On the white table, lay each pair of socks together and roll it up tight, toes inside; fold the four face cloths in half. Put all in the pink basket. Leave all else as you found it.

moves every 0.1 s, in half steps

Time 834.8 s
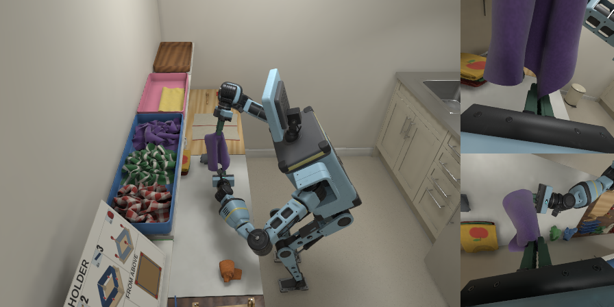C538 R486740595476590463545476414006e512738676 L491798598495514599600500505003e535798478

L500500500500500500506
hold
hold
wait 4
R501502507497504496500 L502494488496500500500
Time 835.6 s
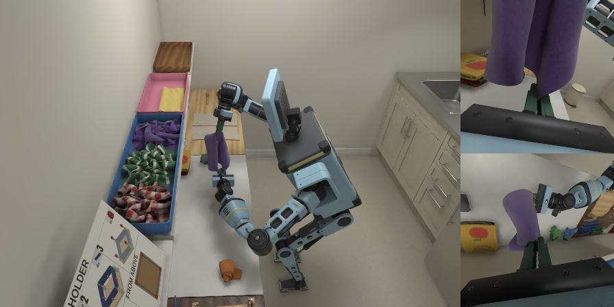C538 R486740595476590463545476414006e512738676 L491798598495514599600500505004e535798478

R501502514496510495500 L503486474488500501500
R502504522492516494500 L503480461482500499500e499438463
R504504527491522491500 L506476451479500498500e503430461
R503504529490522488500 L506472446476500498500e507430461
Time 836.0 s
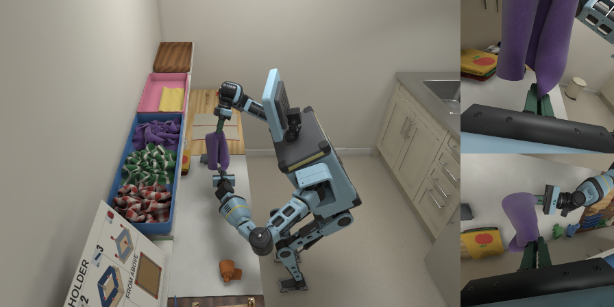C538 R486740599476589461534470411006e513740680 L492794590495526597600500506004e535786471

R503506529490522488500 L508472447476502498500e509434466
R504508527492522489500 L507470449476502498500
R502508526492522489500 L505468453476502498500
R503508524490522488500 L505464457477500501500
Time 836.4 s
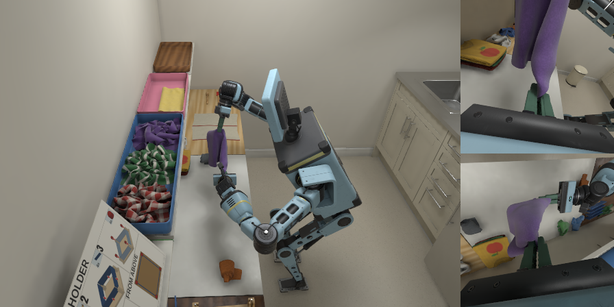C538 R487742605477588459516462409006e515743686 L494787579496543590600500505004e538773464

R501510523490522488500e513508530 L505460462477498501500
R501510523490522488500 L504454468477498501500
R501510523490522488500 L503452472477498501500
R501510523490522488500 L503450474478496502500
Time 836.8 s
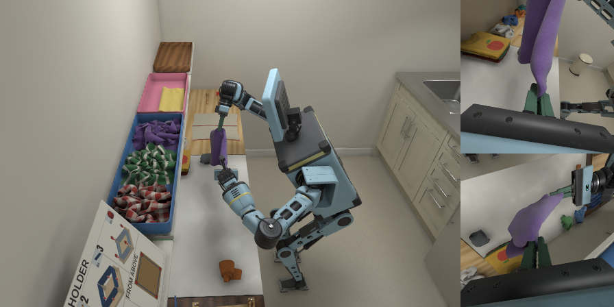C538 R487744610477587456497454411006e518745692 L495778571494558582600502507004e539762463

R502508522490520488500 L503448474478496502500
R503510520490520488500e507510513 L503446477477498501500e498444508
R501512519490522488500e515514524 L503446481477498501500e496440512
R502514517491522486500 L500446487478496502500
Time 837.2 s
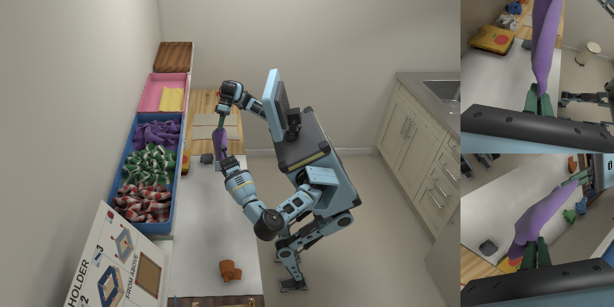C538 R487746614478586453479449417006e520748697 L496766566491570571600504509004e539750464

R503516515490520485500 L499446493479496505500
R502516510490520485500 L500446500481496506500
R502518510491520486500 L499444506484496505500
R503518511491520486500 L500444509484496505500
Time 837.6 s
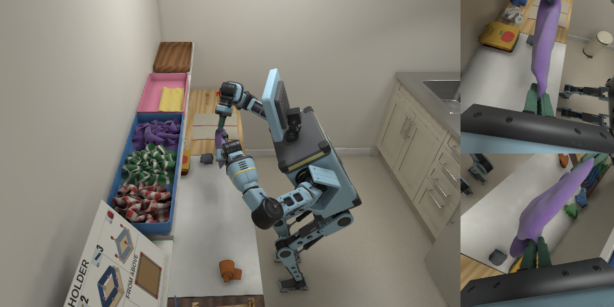C538 R488750617480585451461447425006e523751701 L496754566487579560599509511004e537739469

R503518511491520486500 L499442511484496505500e495444536
R502516510492520485500 L498442512483496507500e497440539
R502516510491518486500 L499444511483496507500
R501514507492514489500 L500454509488496505500
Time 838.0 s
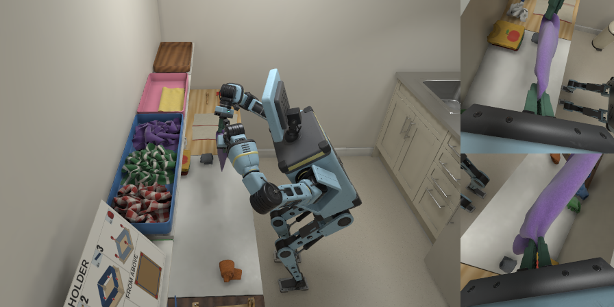C538 R488754619481583448445447435006e525754705 L496741568482585549598514512004e535727478

R502510505495510493500 L499470506492498502500
R501504503498506495500 L499484502
hold
hold
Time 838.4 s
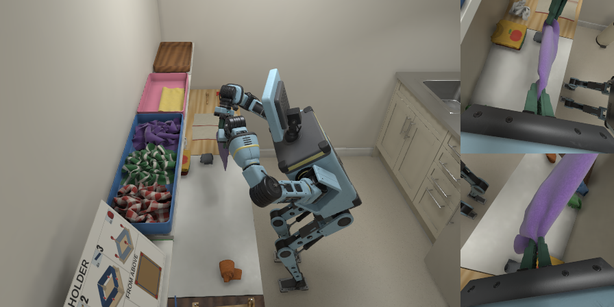C538 R488755620482583447440448439005e526755706 L496737569481587545598515513004e535724481

hold
hold
hold
hold
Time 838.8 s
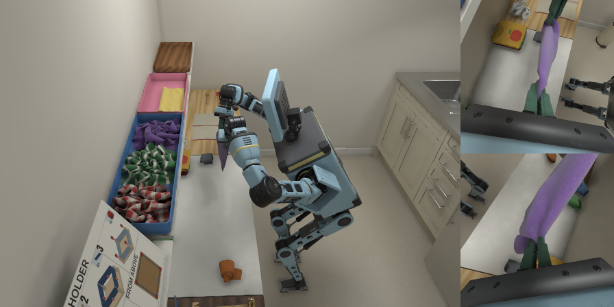C538 R488755620482583447440448439005e526755706 L496737569481587545598515513004e535724481

hold
hold
hold
R500500500498502499510
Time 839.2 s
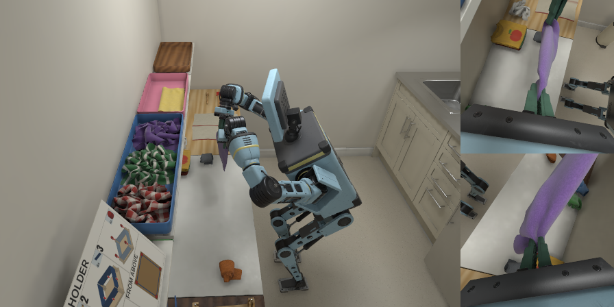C538 R488755620482583447440448439005e526755706 L496737569481587546598515513004e535724481

R501500503496504498521
R501506507496506495500
R502512510493510492510
R502516513489512487500
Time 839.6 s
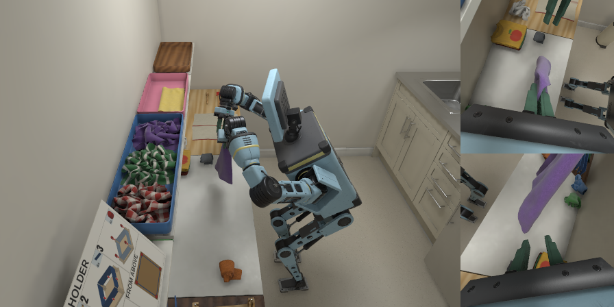C538 R488756621482582445435448444031e528757708 L496737569481587546598515513004e535724481

R503520515484514483505
R503524520484516480500
R501526519485516481504
R503528515485516481500e530514525
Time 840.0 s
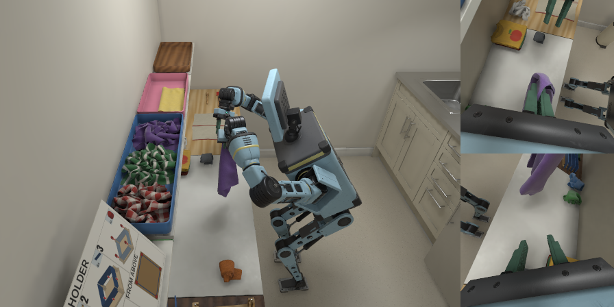C538 R489761625487577438423453458040e533762713 L496737569481587546598515513004e535724481

R502530513485514481500
R504534509484512480500
R504538505484510480503
R504540500482510479500
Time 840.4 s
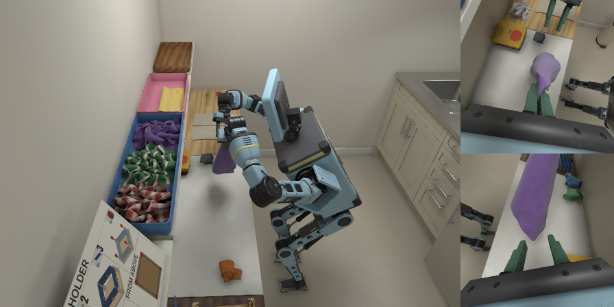C538 R490769627492571430413461471043e539766718 L496737569481587546598515513004e535724481

R504540497482508479500
R504542497482508479500
R504542497484508480503
R504544497485508478500
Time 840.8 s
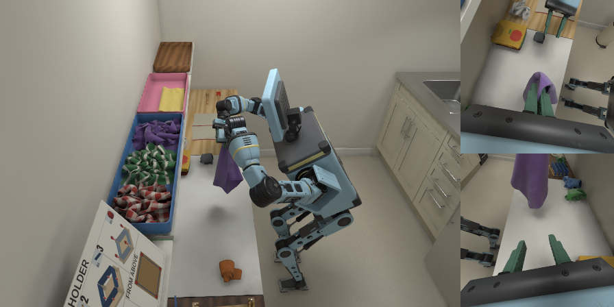C538 R490778626498562421406473481046e544772721 L496737569481587546598515513004e535724481

R505544496483508477500
R504542497482508479500
R504542497482508479503
R502542496482508479500
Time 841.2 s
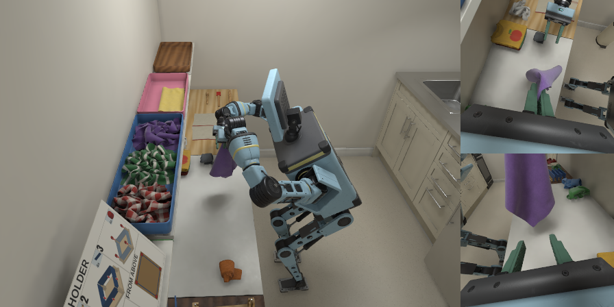C538 R491787626502551414401487490049e548777722 L496737569481587546598515513004e535724481

R502540496484508480500e517512507
R501532498486506484500e512510504
R502522501490504488500
R500512500
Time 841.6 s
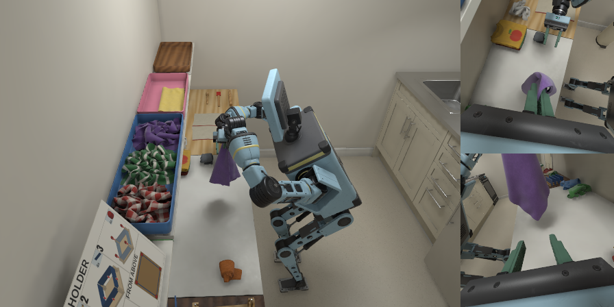C538 R492794625504541409400499495049e550780723 L496737569481587546598515513004e535724481

hold
R501500498
hold
hold
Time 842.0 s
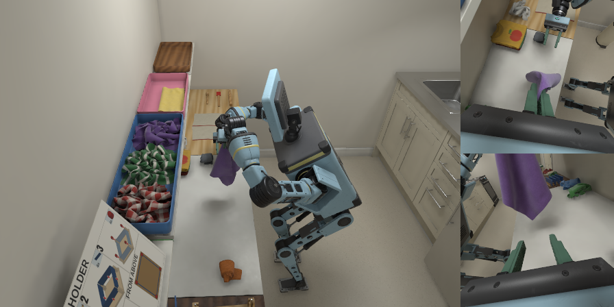C538 R492795625504541409400500495049e550780723 L496737569481587546598515513004e535724481

hold
hold
hold
hold
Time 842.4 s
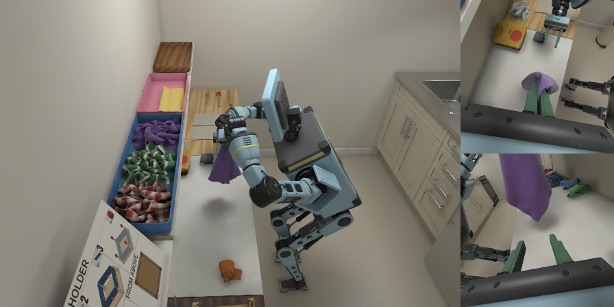C538 R492795625504541409400499495049e550780723 L496737569481587546598515513004e535724481

hold
hold
hold
hold
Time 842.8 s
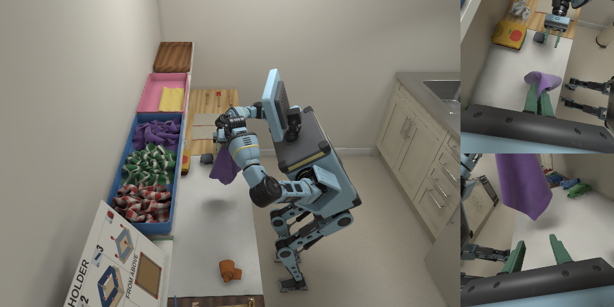C538 R492795625504541409400499495049e550780723 L496737569481587546598515513004e535724481

hold
hold
hold
hold
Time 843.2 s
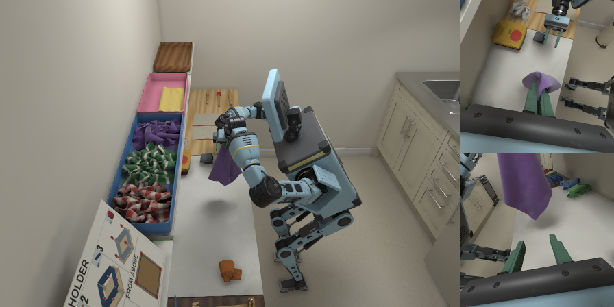C538 R492795625504541409400499495049e550780723 L496737569481587546598515513004e535724481

hold
hold
hold
hold
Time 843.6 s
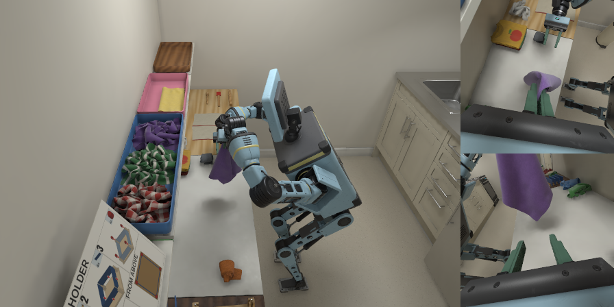C538 R492795625504541409400499495049e550780723 L496737569481587546598515513004e535724481

hold
hold
hold
hold
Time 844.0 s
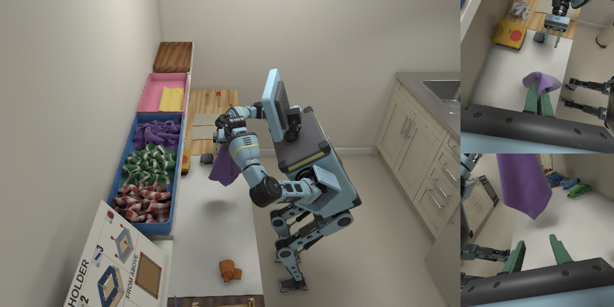C538 R492795625504541409400499495049e550780723 L496737569481587546598515513004e535724481

hold
hold
hold
hold
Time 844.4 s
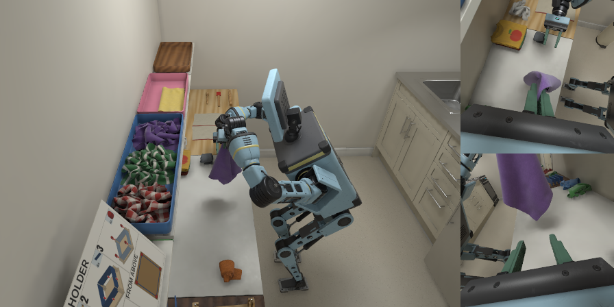C538 R492795625504541409400499495049e550780723 L496737569481587546598515513004e535724481

hold
hold
hold
hold
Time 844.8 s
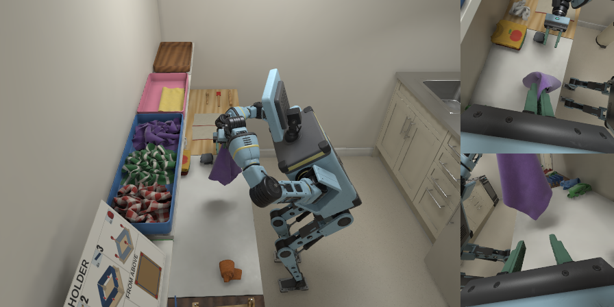C538 R492795625504541409400499495049e550780723 L496737569481587546598515513004e535724481

hold
hold
hold
hold
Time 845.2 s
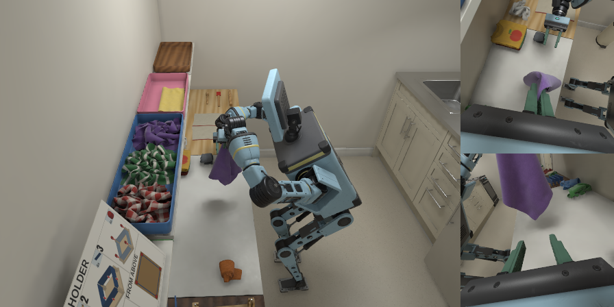C538 R492795625504541409400499495049e550780723 L496737569481587546598515513004e535724481

hold
hold
hold
hold
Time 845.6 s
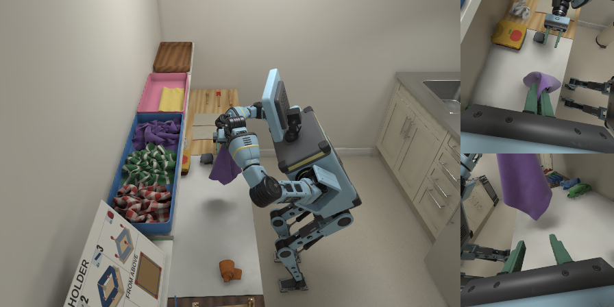C538 R492795625504541409400499495049e550780723 L496737569481587546598515513004e535724481

hold
hold
hold
hold
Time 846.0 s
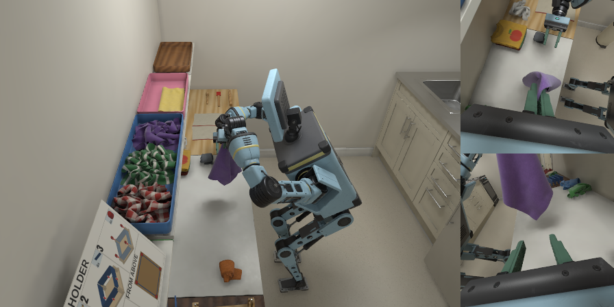C538 R492795625504541409400499495049e550780723 L496737569481587546598515513004e535724481

hold
hold
hold
hold
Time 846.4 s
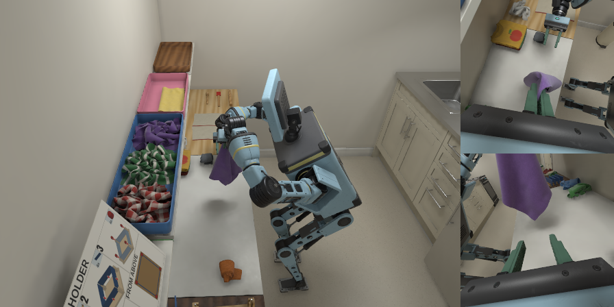C538 R492795625504541409400499495049e550780723 L496737569481587546598515513004e535724481

hold
hold
hold
hold
